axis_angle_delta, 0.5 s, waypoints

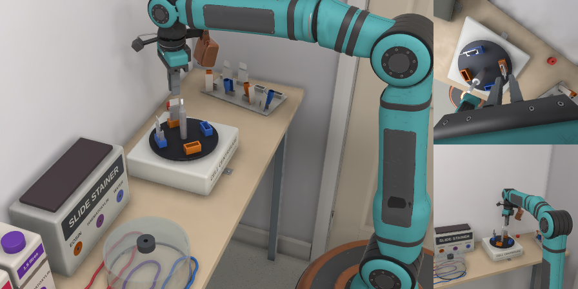R 664 -190 191, 1 0 -100, 53 -85 0, 15. Camera 343 1014 943, 14 -79 -60, -99 -17 0

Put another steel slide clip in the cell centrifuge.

position: -4.8 -16.8 -2.3; rotation: 0.09 -0.29 -0.95 32.2; gripper: 2.2
